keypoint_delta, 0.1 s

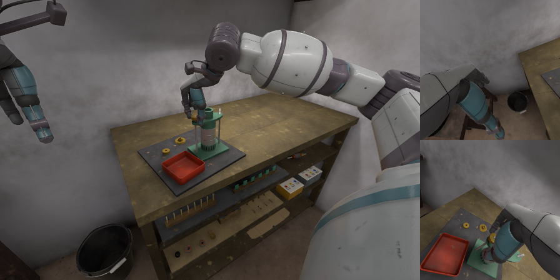R -53 264 571, 0 100 0, -59 0 81, 28, tips 21 25 153, 22 93 155, 9 55 93. L -361 167 331, 0 100 0, 79 0 -61, 119, tips 22 14 152, 30 -130 154, 6 -130 154. Camera 450, 0 53 85, 100 0 0

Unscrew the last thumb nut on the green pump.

R499501517497501503503501496t501500500i500497500m500500500 L500500500
